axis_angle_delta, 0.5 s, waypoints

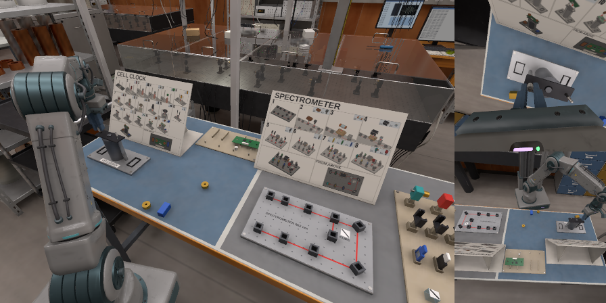R 538 302 145, 1 1 -100, 13 -99 -1, 13. Base. Camera -78 -333 595, 77 16 -62, 19 -98 -1

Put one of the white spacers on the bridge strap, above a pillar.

position: 0.0 0.0 -1.1; rotation: -0.62 0.79 -0.01 0.4; gripper: 2.3
base: 0.0 0.0 0.0
